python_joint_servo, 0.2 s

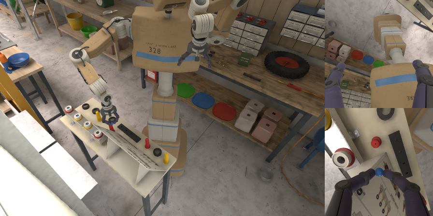R joints 72 40 -96 89 -72 -14 18, 377 -303 1007, 1 0 -100, -50 87 0, 13, tips 0 -15 146, 0 15 147. L joints 152 7 -126 93 -72 75 -108, 290 154 1422, -27 0 -96, 0 -100 0, 126, tips 0 75 146, 0 -74 147. Torso joints 743. Base. Camera 1095 70 1962, -68 -5 -73, -10 99 2
right.servo_j([1.250, 0.698, -1.667, 1.561, -1.254, -0.246, 0.311])
right.gripper.move(0.013)
right.move_thumb(0.000, -0.015, 0.146)
right.move_index(0.000, 0.015, 0.147)
left.servo_j([2.655, 0.121, -2.192, 1.628, -1.255, 1.310, -1.882])
left.gripper.move(0.126)
left.move_thumb(0.000, 0.075, 0.146)
left.move_index(0.000, -0.074, 0.147)
torso.move(0.743)
base.move(0.000, 0.000, 0.000)

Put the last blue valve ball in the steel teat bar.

right.servo_j([1.308, 0.762, -1.683, 1.451, -1.252, -0.154, 0.150])
right.gripper.move(0.000)
right.move_thumb(0.000, -0.008, 0.144)
right.move_index(0.000, 0.006, 0.144)
left.servo_j([2.654, 0.122, -2.191, 1.628, -1.255, 1.308, -1.880])
